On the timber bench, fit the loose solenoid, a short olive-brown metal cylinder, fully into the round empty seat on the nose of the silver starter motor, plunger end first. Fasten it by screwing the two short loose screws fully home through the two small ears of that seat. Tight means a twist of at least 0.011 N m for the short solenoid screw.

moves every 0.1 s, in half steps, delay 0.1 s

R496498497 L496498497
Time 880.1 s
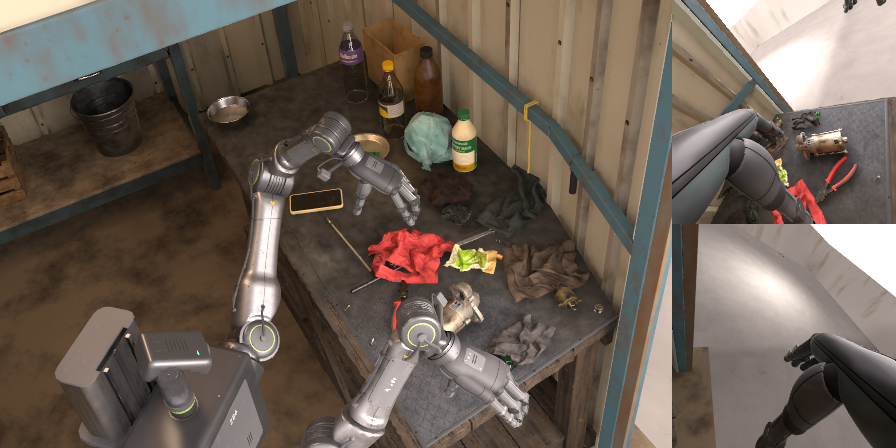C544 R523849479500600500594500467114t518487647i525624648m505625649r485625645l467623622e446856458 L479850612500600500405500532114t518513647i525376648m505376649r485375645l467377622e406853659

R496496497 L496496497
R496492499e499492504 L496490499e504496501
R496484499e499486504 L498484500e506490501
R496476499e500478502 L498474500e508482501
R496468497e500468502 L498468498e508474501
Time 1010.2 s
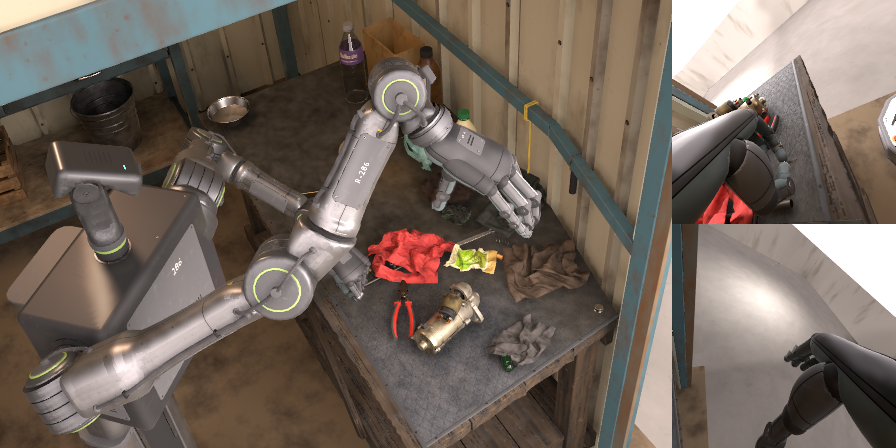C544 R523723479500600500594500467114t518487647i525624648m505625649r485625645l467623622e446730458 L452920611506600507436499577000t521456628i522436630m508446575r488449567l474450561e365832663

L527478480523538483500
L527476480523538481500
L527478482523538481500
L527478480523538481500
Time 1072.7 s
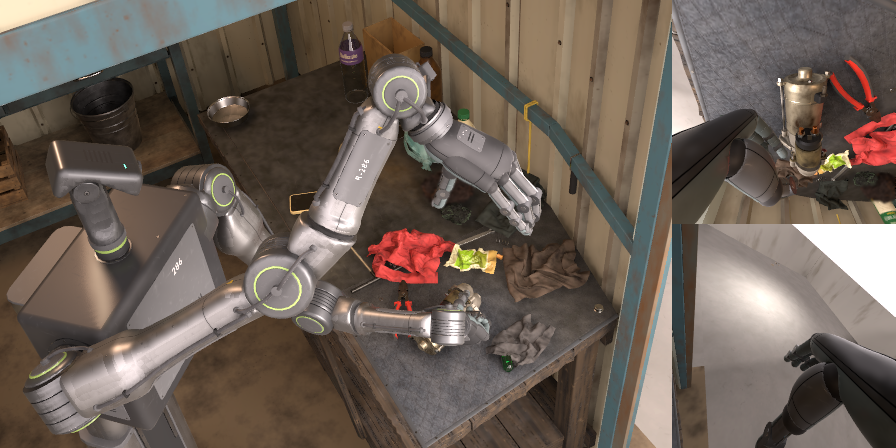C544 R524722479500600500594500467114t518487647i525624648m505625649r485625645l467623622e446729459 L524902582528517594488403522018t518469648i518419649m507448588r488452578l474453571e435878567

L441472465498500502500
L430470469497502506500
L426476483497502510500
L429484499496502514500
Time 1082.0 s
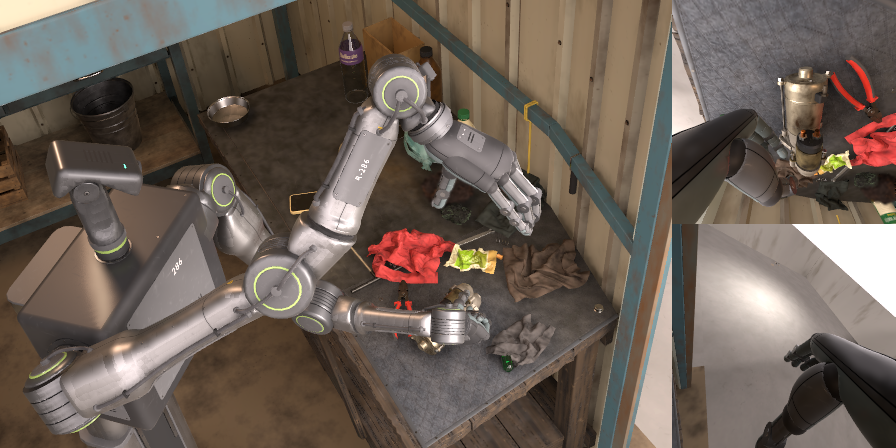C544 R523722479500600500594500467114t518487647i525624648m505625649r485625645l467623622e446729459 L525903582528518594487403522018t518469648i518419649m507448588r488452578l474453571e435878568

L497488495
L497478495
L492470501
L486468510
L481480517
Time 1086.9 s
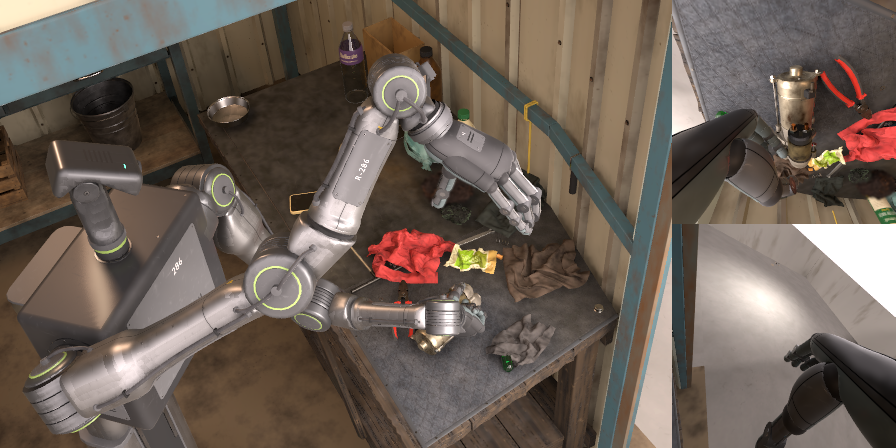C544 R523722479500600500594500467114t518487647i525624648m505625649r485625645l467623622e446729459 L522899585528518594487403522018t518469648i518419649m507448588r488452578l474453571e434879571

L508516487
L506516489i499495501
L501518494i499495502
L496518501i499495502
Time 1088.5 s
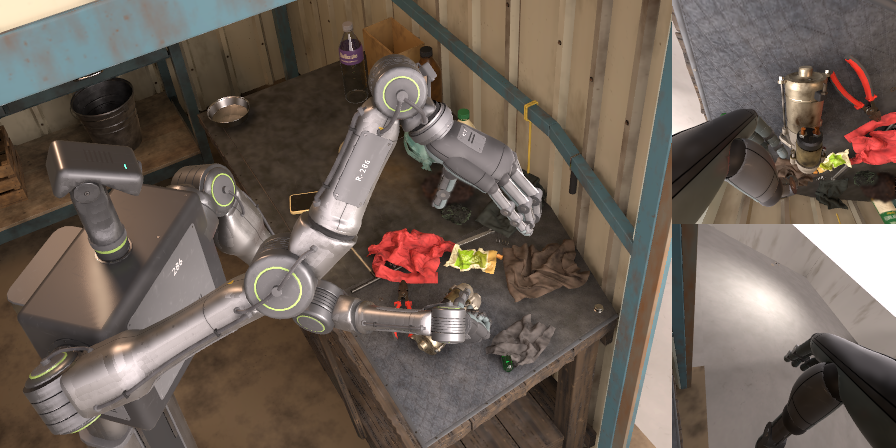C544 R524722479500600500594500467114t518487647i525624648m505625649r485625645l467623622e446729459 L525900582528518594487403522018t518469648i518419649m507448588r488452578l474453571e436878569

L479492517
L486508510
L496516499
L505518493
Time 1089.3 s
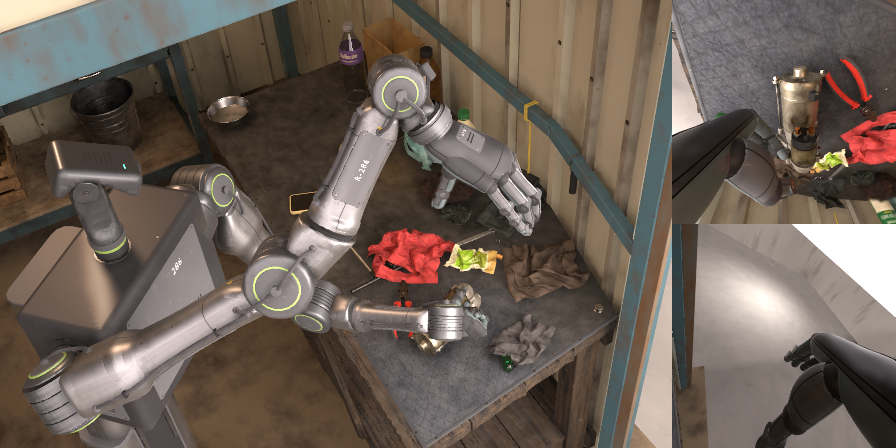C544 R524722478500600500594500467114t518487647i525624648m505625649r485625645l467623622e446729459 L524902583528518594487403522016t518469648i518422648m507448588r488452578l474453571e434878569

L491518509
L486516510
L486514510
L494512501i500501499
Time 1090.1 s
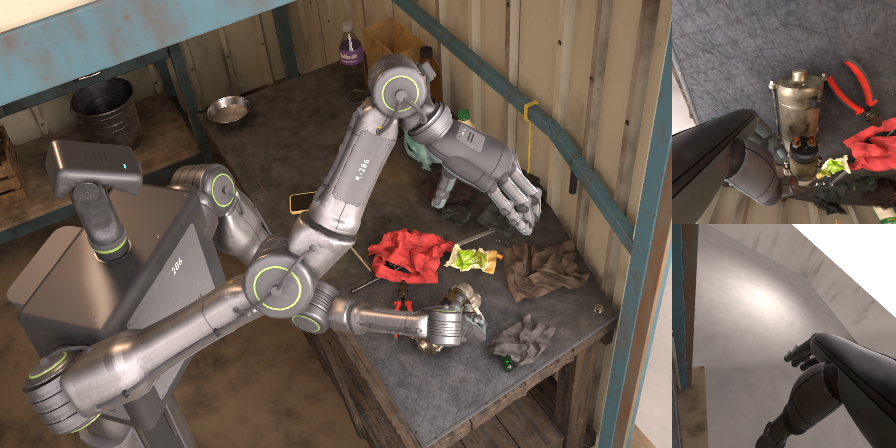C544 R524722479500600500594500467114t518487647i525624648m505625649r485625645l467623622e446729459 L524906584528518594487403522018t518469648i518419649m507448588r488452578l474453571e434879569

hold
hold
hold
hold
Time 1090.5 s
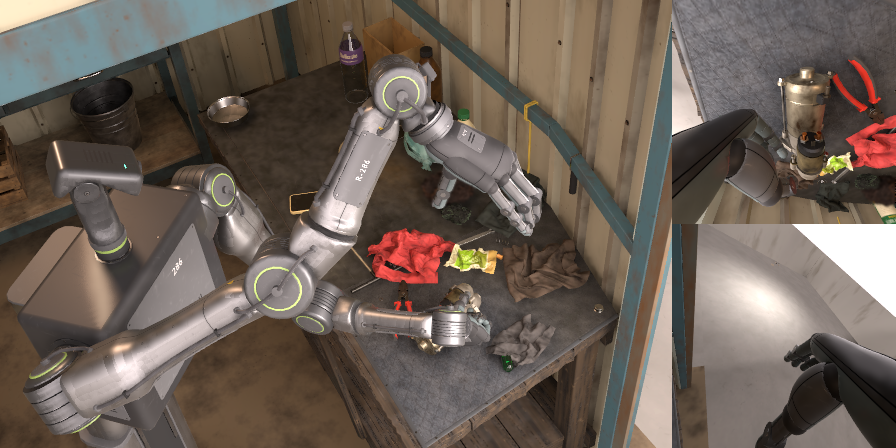C544 R524722479500600500594500467114t518487647i525624648m505625649r485625645l467623622e446729459 L525905582528518594487403522018t518469648i518419649m507448588r488452578l474453571e435878568

hold
L496484497
L494472499
L491466503
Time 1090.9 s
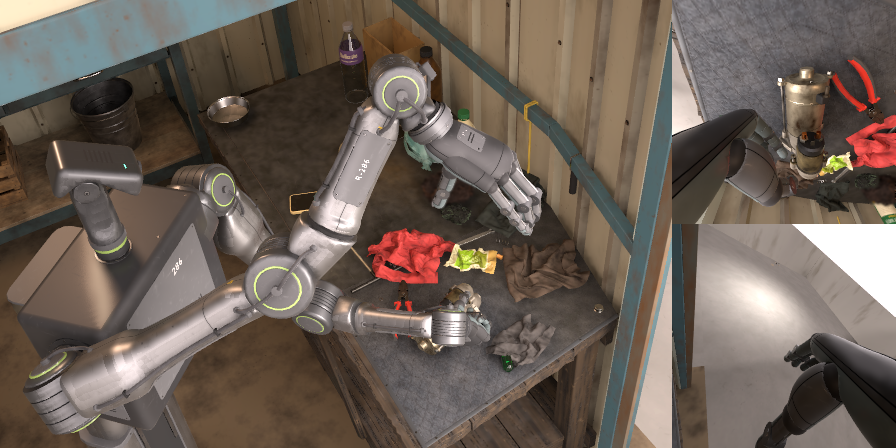C544 R524722479500600500594500467114t518487647i525624648m505625649r485625645l467623622e446729459 L525903582528518594487403522018t518469648i518419649m507448588r488452578l474453571e435878568

L487472508
L486486510
L489500508
L493506505
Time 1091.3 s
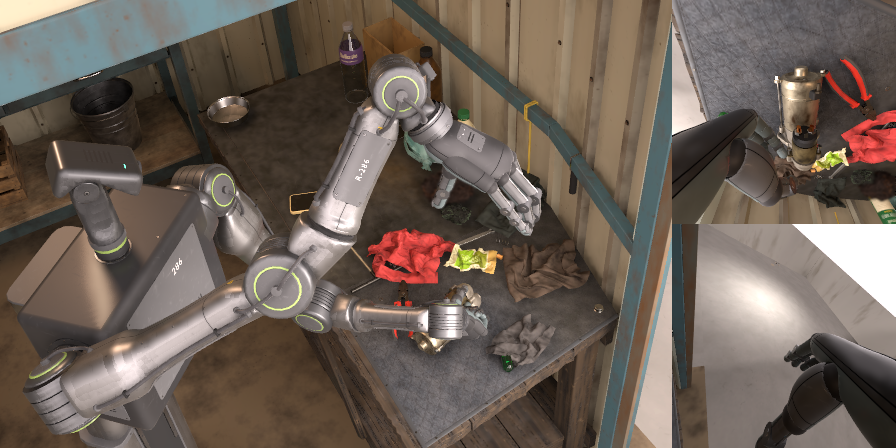C544 R523722479500600500594500467114t518487647i525624648m505625649r485625645l467623622e446729459 L523900584528518594487403522018t518469648i518419649m507448588r488452578l474453571e434878570

L496508499
hold
hold
hold
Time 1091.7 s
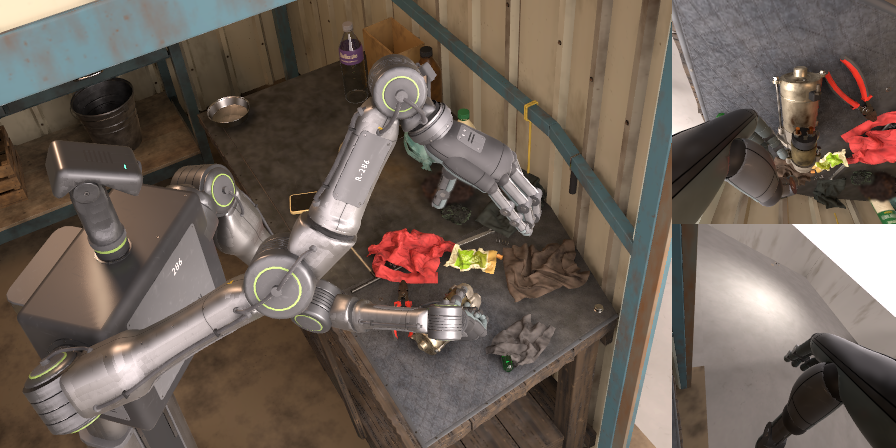C544 R524722478500600500594500467114t518487647i525624648m505625649r485625645l467623622e446729459 L524901584528518594487403522017t518469648i518421649m507448588r488452578l474453571e434879570

Li500497501
hold
Li500496501
hold
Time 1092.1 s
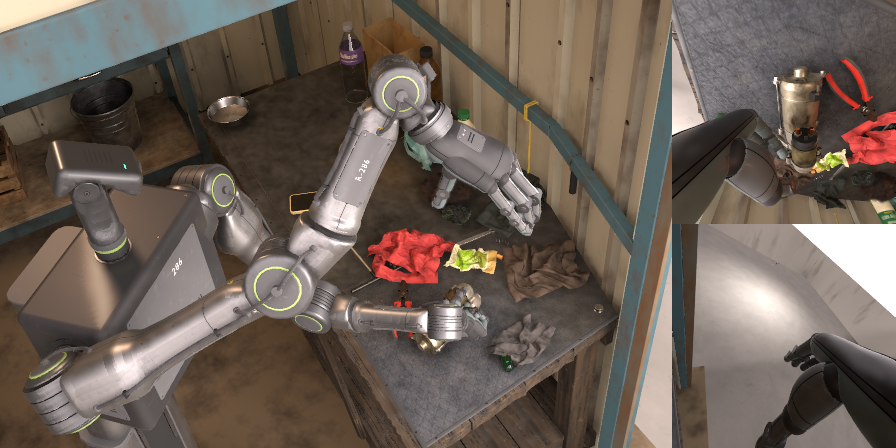C544 R523722479500600500594500467114t518487647i525624648m505625649r485625645l467623622e446729459 L524901584528518594487403522017t518469648i518421649m507448588r488452578l474453571e434879570

hold
Li500496500
hold
hold
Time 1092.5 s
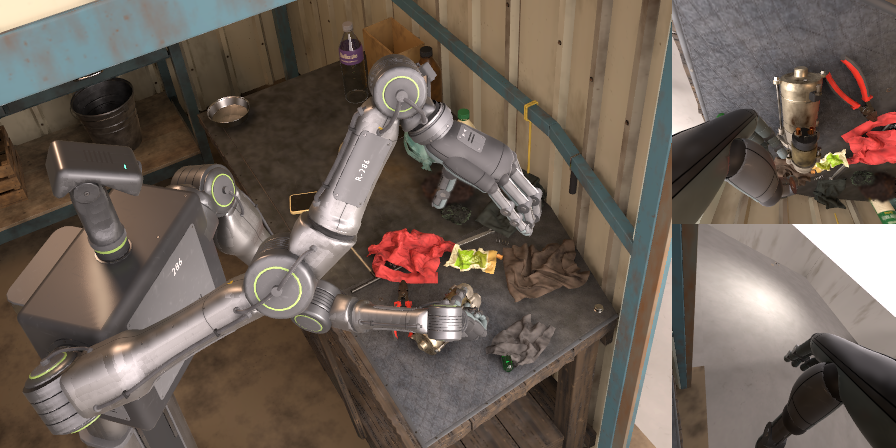C544 R524722479500600500594500467114t518487647i525624648m505625649r485625645l467623622e446729459 L524901583528518594487403522018t518469648i518419649m507448588r488452578l474453571e434879570

Li500497501
hold
hold
hold
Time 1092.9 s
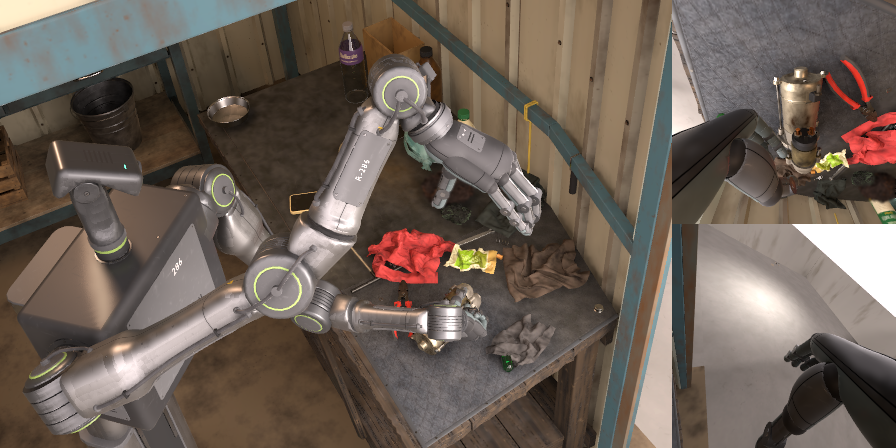C544 R523722479500600500594500467114t518487647i525624648m505625649r485625645l467623622e446729459 L523901583528518594487403522018t518469648i518418650m507448588r488452578l474453571e434879570

hold
L498500502i501500500
L498502500
L498504500
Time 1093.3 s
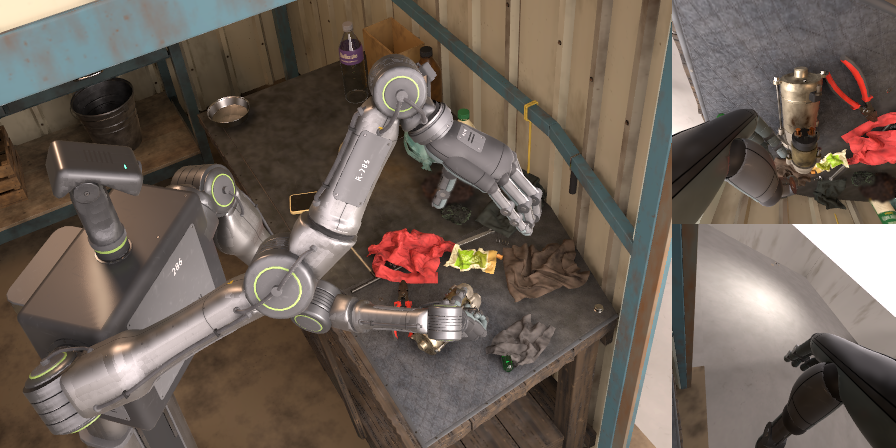C544 R524722479500600500594500467114t518487647i525624648m505625649r485625645l467623622e446729459 L524902583528518594487403522018t518469648i518418649m507448588r488452578l474453571e434879569

hold
hold
Li499500500
hold
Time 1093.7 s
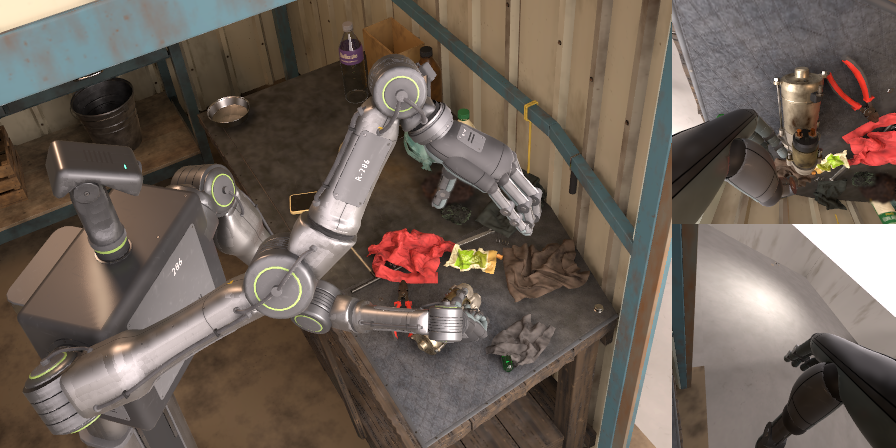C544 R524722479500600500594500467114t518487647i525624648m505625649r485625645l467623622e446729459 L524902583528518594487403522018t518469648i518419649m507448588r488452578l474453571e434879569

hold
L496500501
L498502502
L498504502i501500500
L496504501
L496502501
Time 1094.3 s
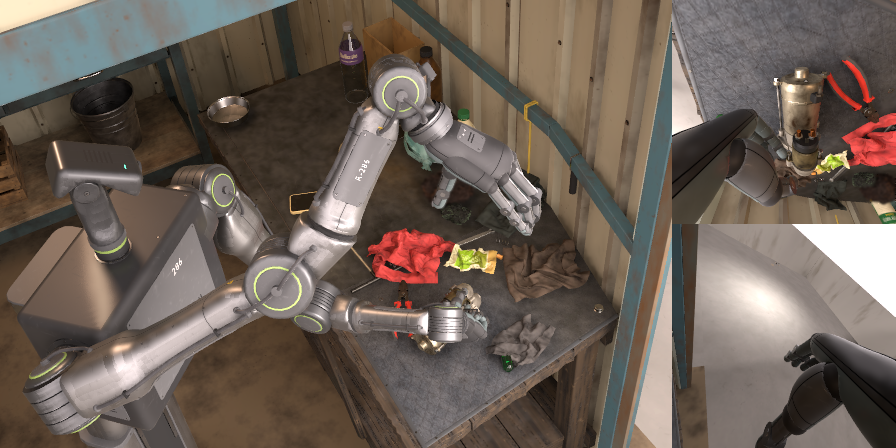C544 R524722479500600500594500467114t518487647i525624648m505625649r485625645l467623622e446729459 L524903583528518594487403522018t518469648i518419649m507448588r488452578l474453571e434879569

Li500501500
hold
hold
hold
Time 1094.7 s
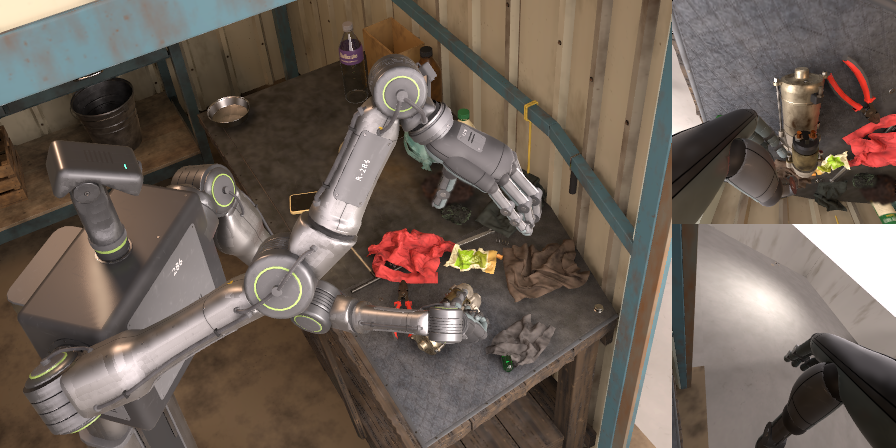C544 R524722479500600500594500467114t518487647i525624648m505625649r485625645l467623622e446729459 L524903583528518594487403522018t518469648i518418649m507448588r488452578l474453571e434879569

L494506501
L491514505i500502500
L489518508
L488516510
L493510503
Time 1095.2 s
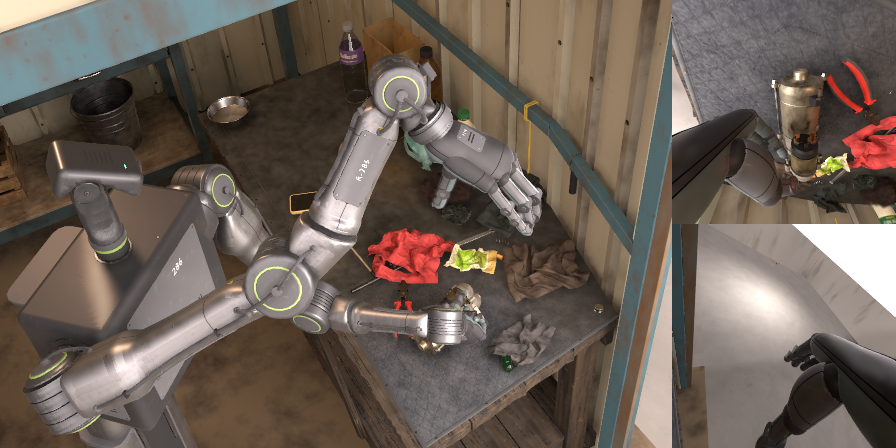C544 R524722479500600500594500467114t518487647i525624648m505625649r485625645l467623622e446729459 L523906584528518594487403522018t518469648i518419649m507448588r488452578l474453571e432879570

L503504494
L513490484i500500499
L517476478i500499500
L513464482i500499500
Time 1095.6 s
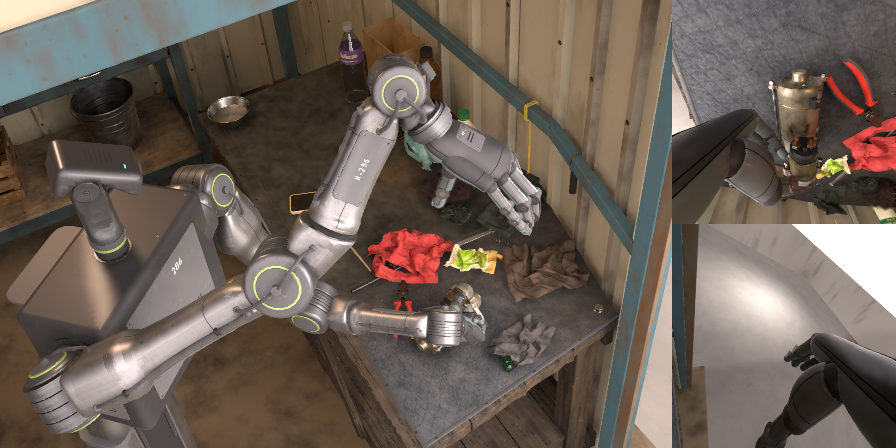C544 R523722479500600500594500467114t518487647i525624648m505625649r485625645l467623622e446729459 L524906584528518594487403522017t518469648i518420649m507448588r488452578l474453571e434879569

L506456489
L496456501
L486462512
L481476517
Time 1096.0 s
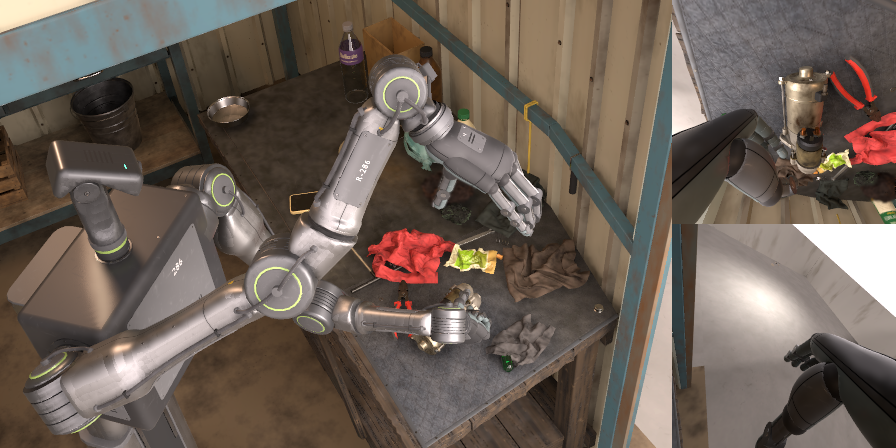C544 R524722479500600500594500467114t518487647i525624648m505625649r485625645l467623622e446729459 L525900582528518594487403522018t518469648i518419649m507448588r488452578l474453571e435878569

L479490517
L488506510
L498516500
L505518493
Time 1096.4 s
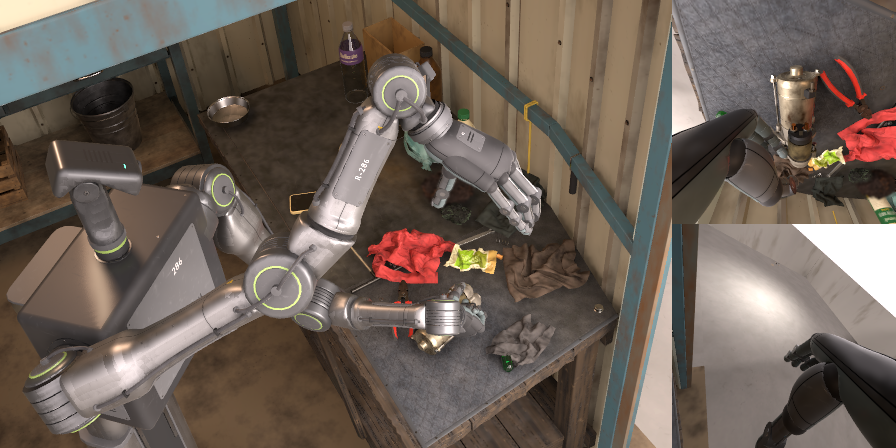C544 R523722479500600500594500467114t518487647i525624648m505625649r485625645l467623622e446729459 L522899585528518594487403522018t518469648i518419649m507448588r488452578l474453571e434879571

L508516487
L506518489i499496501
L501518494i499496501
L496520501i499496501
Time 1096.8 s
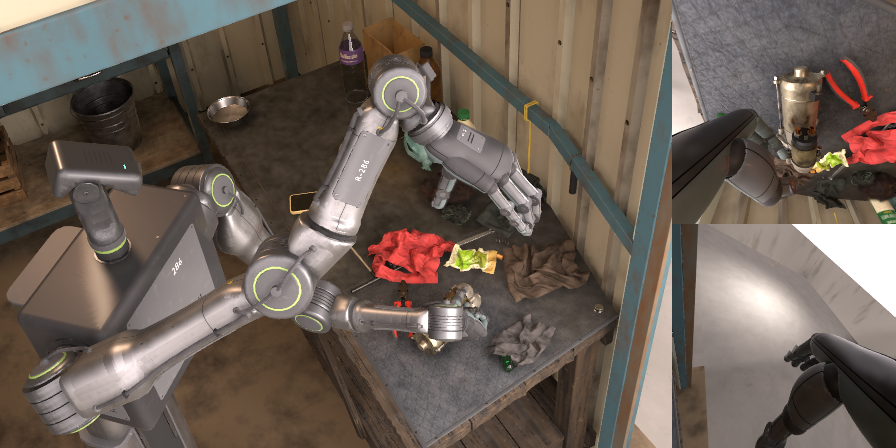C544 R524722478500600500594500467114t518487647i525624648m505625649r485625645l467623622e446729459 L524902583528518594487403522017t518469648i518421649m507448588r488452578l474453571e434878569

L491518507
L486518510
L486514510i500501500
L493510503
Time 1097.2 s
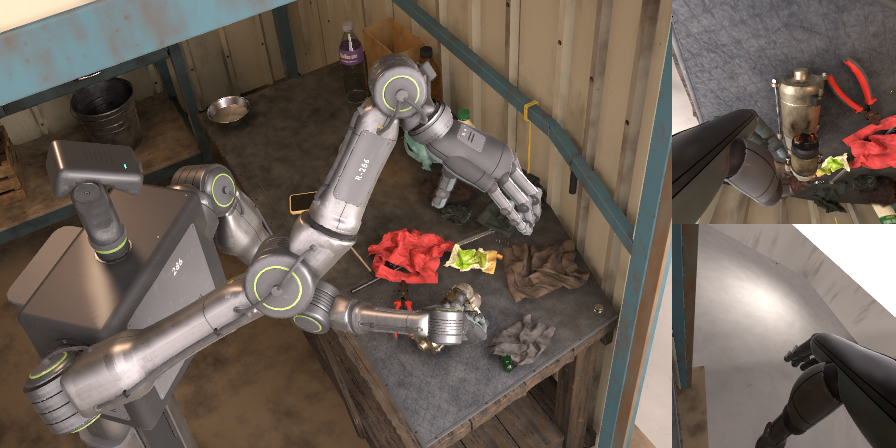C544 R523722479500600500594500467114t518487647i525624648m505625649r485625645l467623622e446729459 L523906584528518594487403522018t518469648i518418650m507448588r488452578l474453571e432879570

L501504494
L510492485
L515478480
L513464484
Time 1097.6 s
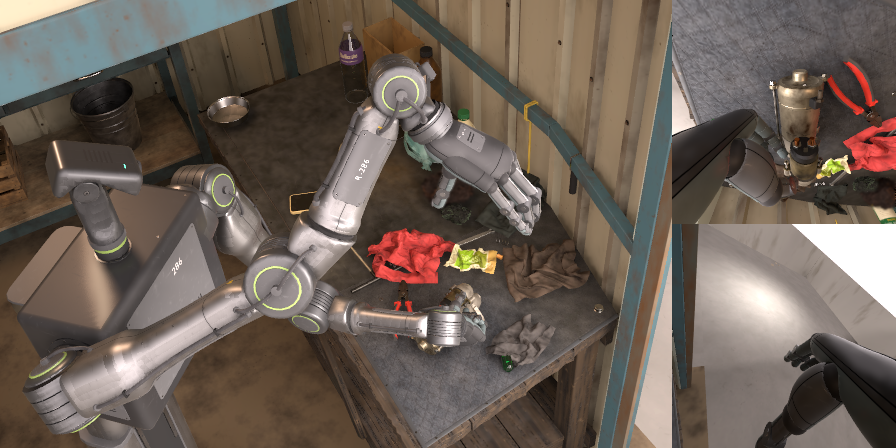C544 R524722479500600500594500467114t518487647i525624648m505625649r485625645l467623622e446729459 L524906584528518594487403522018t518469648i518419650m507448588r488452578l474453571e434879569

L508454489
L498454502
L486462512
L481476517
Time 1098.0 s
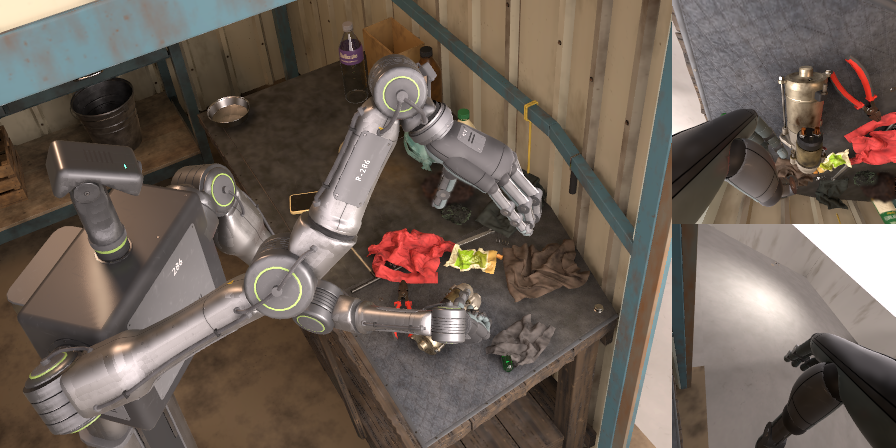C544 R524722479500600500594500467114t518487647i525624648m505625649r485625645l467623622e446729459 L525900582528518594487403522018t518469648i518419650m507448588r488452578l474453571e436878569

L479492517
L489506508
L496516499
L505518491
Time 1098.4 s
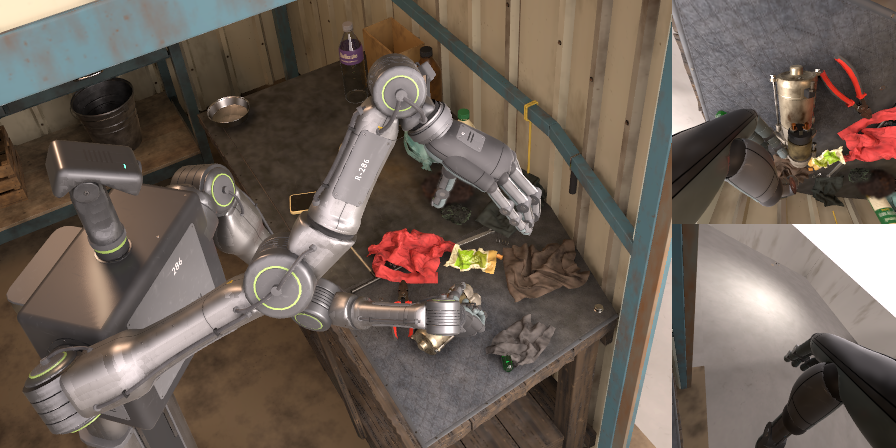C544 R523722479500600500594500467114t518487647i525624648m505625649r485625645l467623622e446729459 L523899585528518594487403522018t518469648i518419650m507448588r488452578l474453571e434879571

L508516487
L506516489i499496500
L501518494
L496520501i500496500
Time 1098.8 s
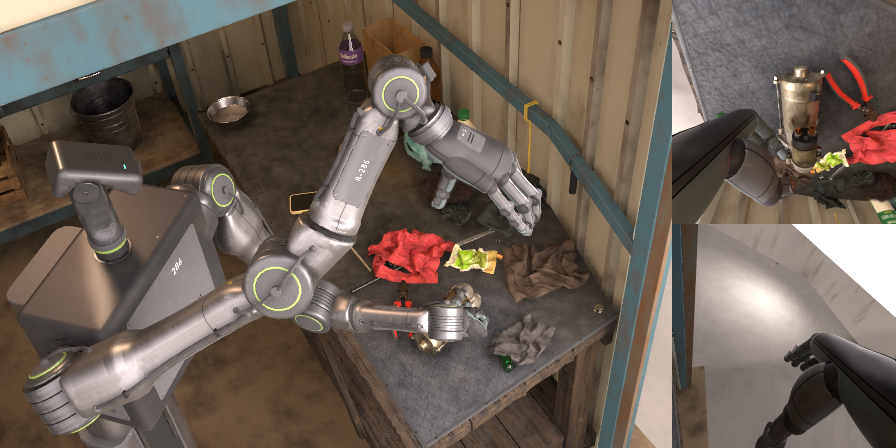C544 R524722478500600500594500467114t518487647i525624648m505625649r485625645l467623622e446729459 L524902583528518594487403522017t518469648i518421649m507448588r488452578l474453571e434878569

L491520509i500497500
L486518512
L486514510i500501500
L493510503
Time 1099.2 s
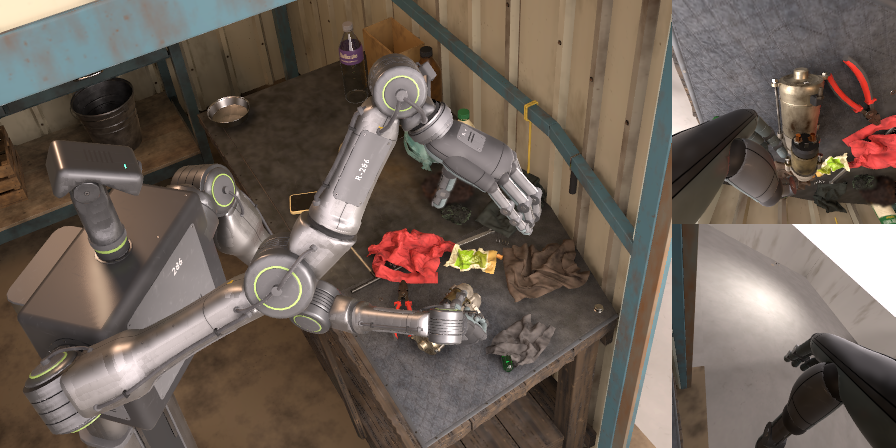C544 R523722479500600500594500467114t518487647i525624648m505625649r485625645l467623622e446729459 L523906585528518594487403522018t518469648i518418649m507448588r488452578l474453571e432879570

L503504492
L511490483
L515476480
L513464484
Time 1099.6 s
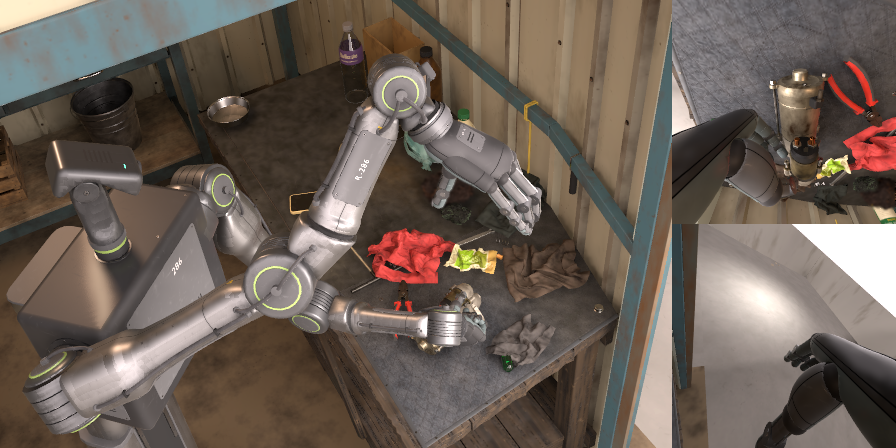C544 R524722479500600500594500467114t518487647i525624648m505625649r485625645l467623622e446729459 L524906584528518594487403522018t518469648i518419649m507448588r488452578l474453571e434879569

L507456491
L496456501
L486462510
L481476517
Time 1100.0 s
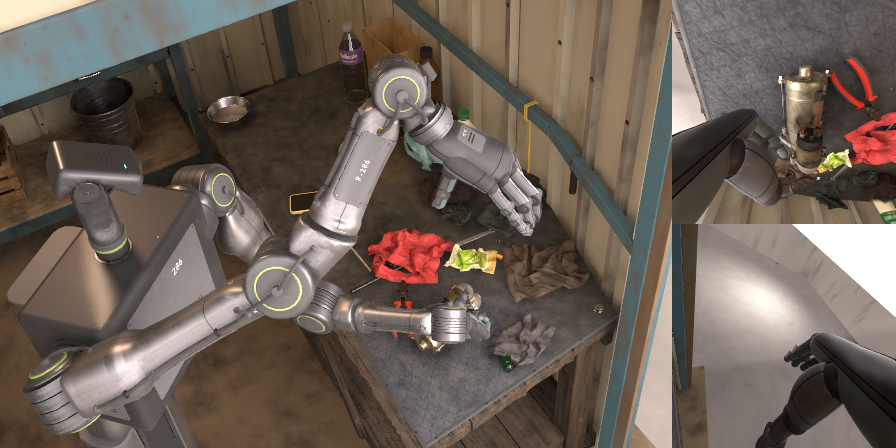C544 R524722479500600500594500467114t518487647i525624648m505625649r485625645l467623622e446729459 L525900583528518594487403522018t518469648i518419649m507448588r488452578l474453571e436878569

L481490517
L488506510
L496514499
L503518490
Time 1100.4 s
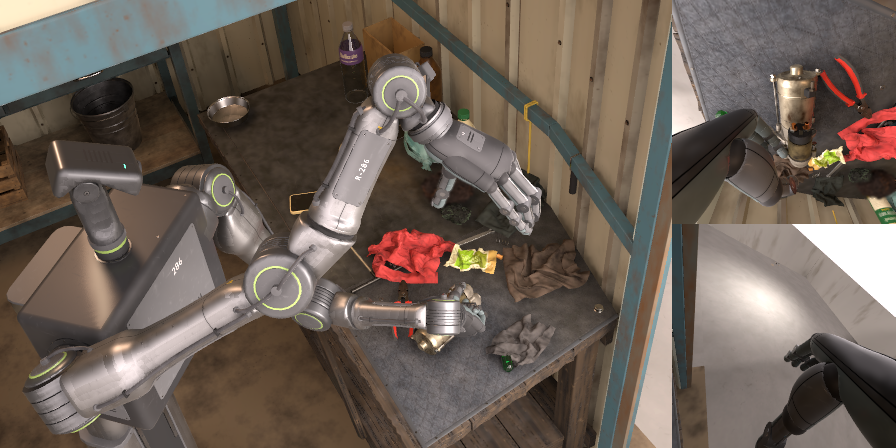C544 R523722479500600500594500467114t518487647i525624648m505625649r485625645l467623622e446729459 L523899585528518594487403522018t518469648i518419649m507448588r488452578l474453571e434879571

L508518487
L506518489
L501518494i499495501
L496520501
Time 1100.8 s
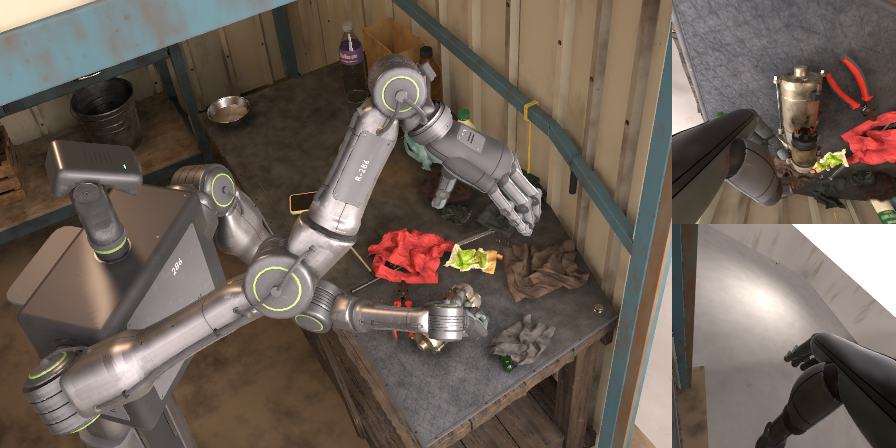C544 R524722478500600500594500467114t518487647i525624648m505625649r485625645l467623622e446729459 L524902583528518594487403522017t518469648i518421649m507448588r488452578l474453571e435878569

L491518509i499497501
L486518512
L486514510i500501500
L493510503
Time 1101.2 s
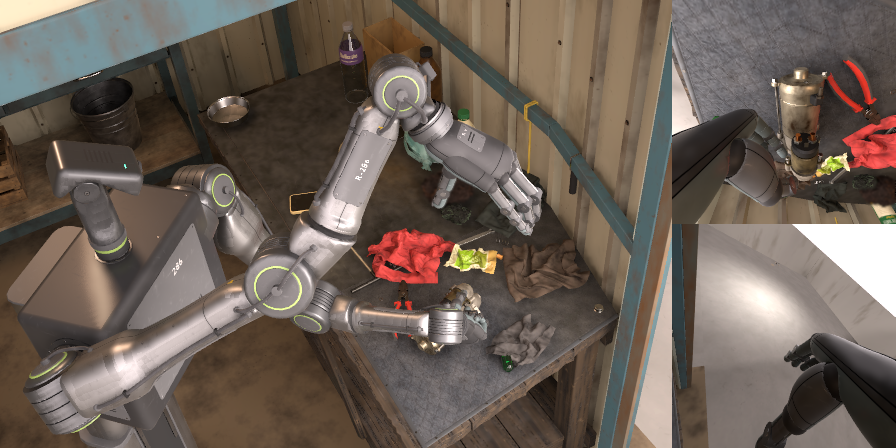C544 R523722479500600500594500467114t518487647i525624648m505625649r485625645l467623622e446729459 L523906585528518594487403522019t518469648i518418650m507448588r488452578l474453571e432879570

L503504492
L511492483
L515480480
L511478483
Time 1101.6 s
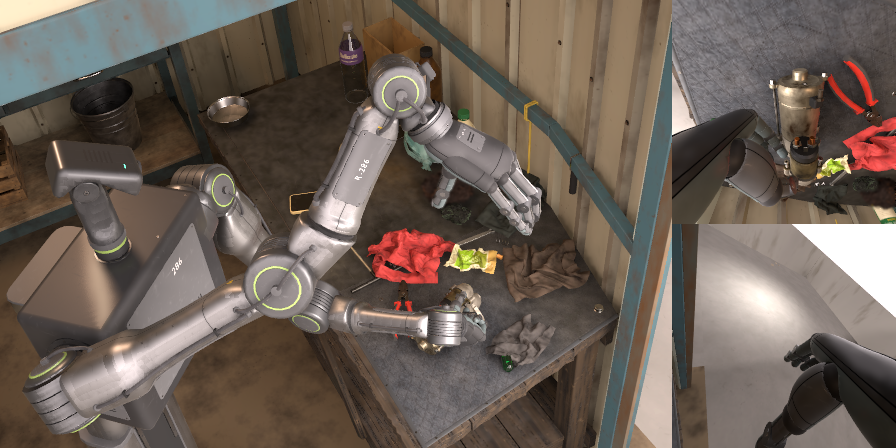C544 R524722479500600500594500467114t518487647i525624648m505625649r485625645l467623622e446729459 L524906584528518594487403522018t518469648i518419650m507448588r488452578l474453571e434879569

L505484491
L501492496
hold
hold
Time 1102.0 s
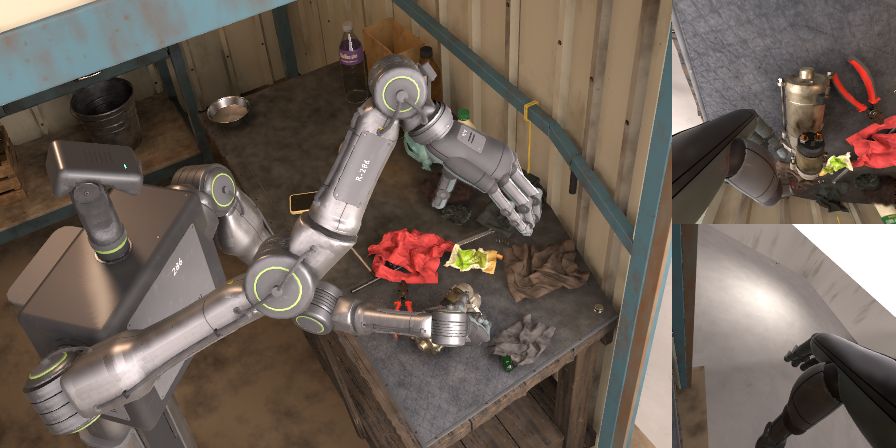C544 R524722479500600500594500467114t518487647i525624648m505625649r485625645l467623622e446729459 L525904582528518594487403522018t518469648i518419650m507448588r488452578l474453571e435878568

hold
L498482498
L498468498
L493458503
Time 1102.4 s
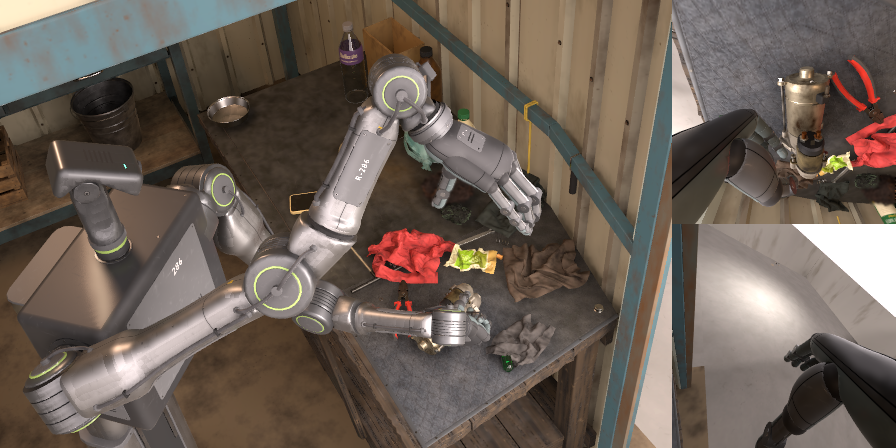C544 R524722479500600500594500467114t518487647i525624648m505625649r485625645l467623622e446729459 L525903582528518594487403522018t518469648i518419650m507448588r488452578l474453571e436878568

L486462512
L481476517
L479490519
L486506510
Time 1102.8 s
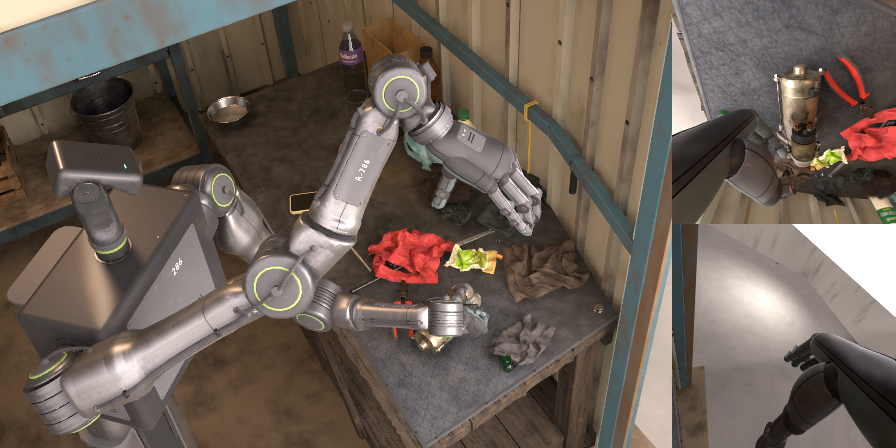C544 R523722479500600500594500467114t518487647i525624648m505625649r485625645l467623622e446729459 L523898585528518594487403522018t518469648i518419650m507448588r488452578l474453571e434878571

L496516499
L505518491
L508518487
L506518489
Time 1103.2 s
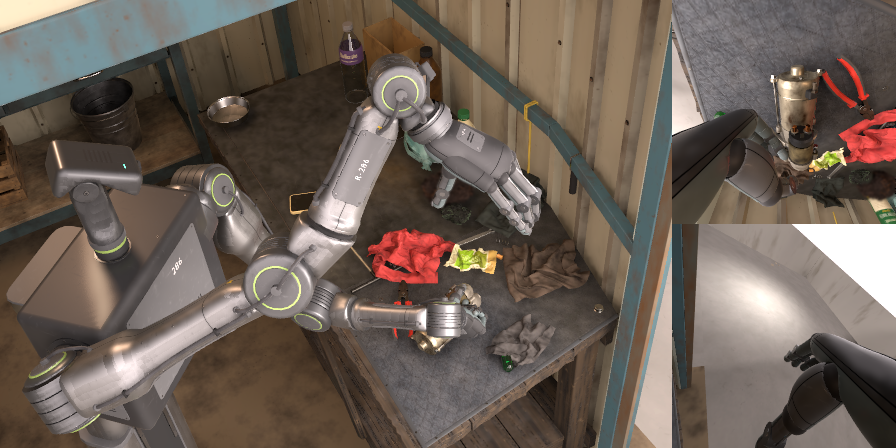C544 R523722479500600500594500467114t518487647i525624648m505625649r485625645l467623622e446729459 L524901584528518594487403522016t518469648i518423649m507448588r488452578l474453571e434878570

L503518494i499495500
L496520501i499495500
L491520507i499496500
L484518510
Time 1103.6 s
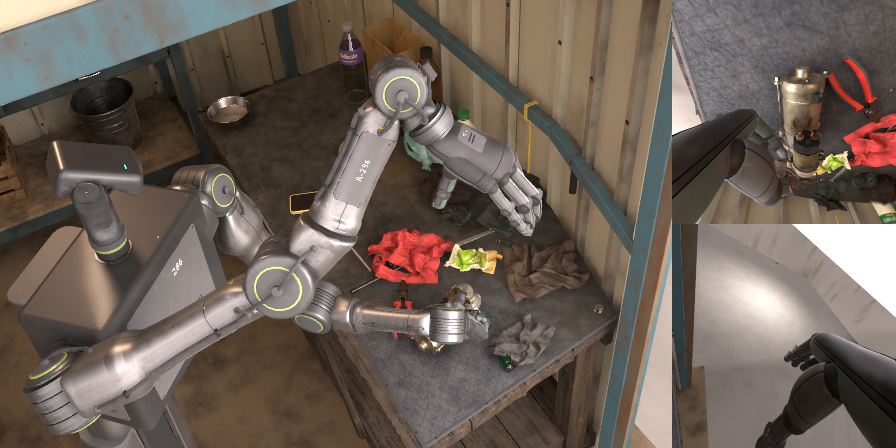C544 R524722479500600500594500467114t518487647i525624648m505625649r485625645l467623622e446729459 L524905584528518594487403522018t518469648i518418649m507448588r488452578l474453571e434879570

L486514510i500501500
L493510503
L503504494
L511490483
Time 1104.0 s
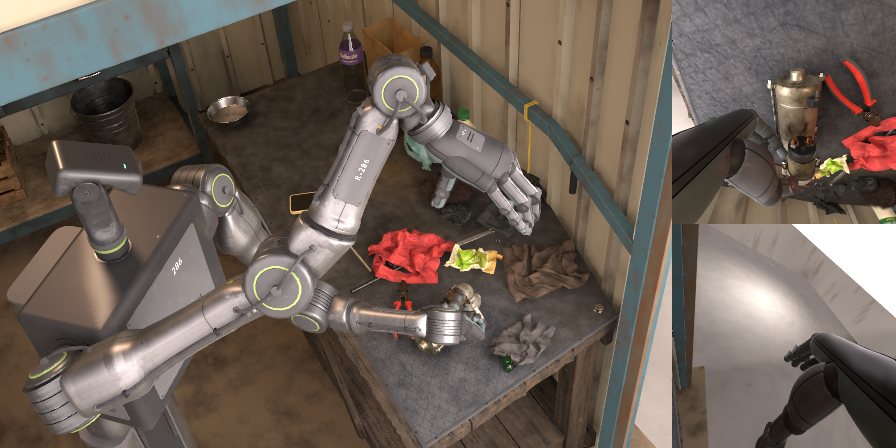C544 R523722479500600500594500467114t518487647i525624648m505625649r485625645l467623622e446729459 L523907585528518594487403522018t518469648i518419649m507448588r488452578l474453571e432879570

L515476480
L513464482
L508456489
L496456501
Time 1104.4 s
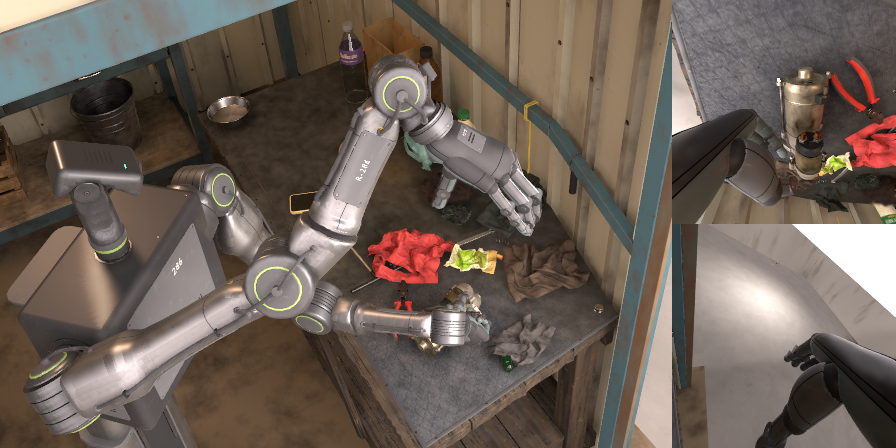C544 R524722479500600500594500467114t518487647i525624648m505625649r485625645l467623622e446729459 L525903582528518594487403522018t518469648i518419649m507448588r488452578l474453571e436878568

L486462512
L481476517
L481490517
L488506510
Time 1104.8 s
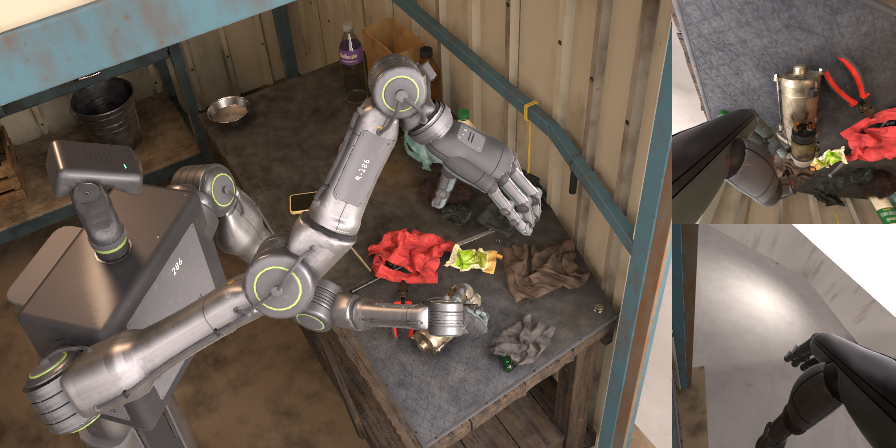C544 R523722479500600500594500467114t518487647i525624648m505625649r485625645l467623622e446729459 L523898585528518594487403522018t518469648i518419649m507448588r488452578l474453571e435878571

L496514499
L503518492
L508518487
L506518489
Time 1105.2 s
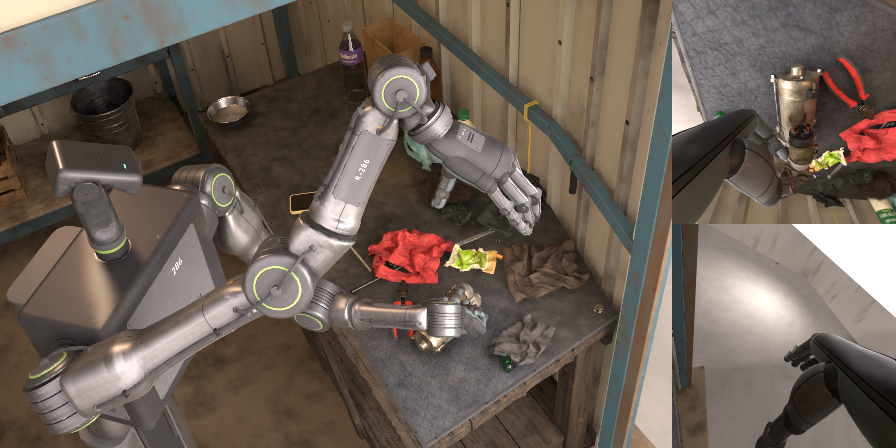C544 R523722479500600500594500467114t518487647i525624648m505625649r485625645l467623622e446729459 L524901584528518594487403522016t518469648i518422648m507448588r488452578l474453571e434878570

L501518494i500496501
L496520501
L491518507i499497501
L486518510
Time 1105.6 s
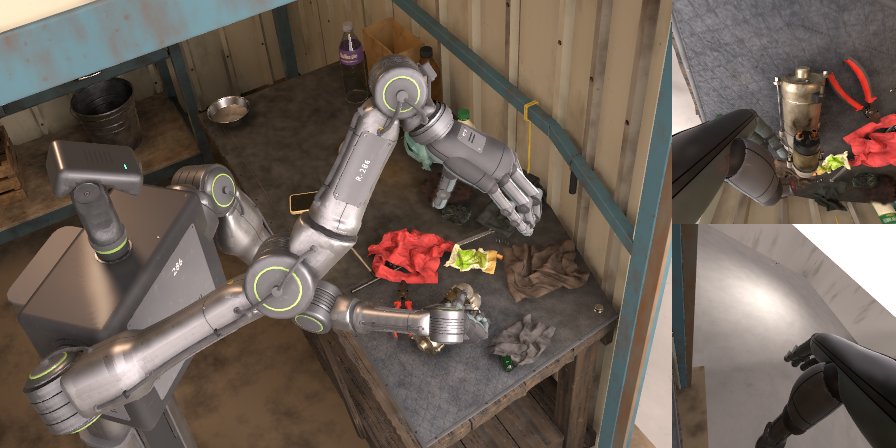C544 R524722479500600500594500467114t518487647i525624648m505625649r485625645l467623622e446729459 L524905584528518594487403522018t518469648i518418649m507448588r488452578l474453571e434879569

L486514510i499500500
L493510503i500502499
L503504494
L510492485
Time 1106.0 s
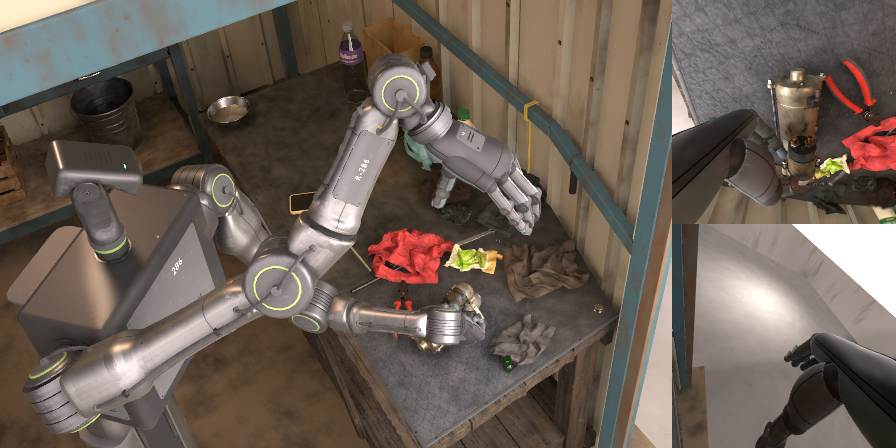C544 R523722479500600500594500467114t518487647i525624648m505625649r485625645l467623622e446729459 L523907585528518594487403522018t518469648i518419649m507448588r488452578l474453571e432879570

L515478480
L513464482
L508454489
L496454501
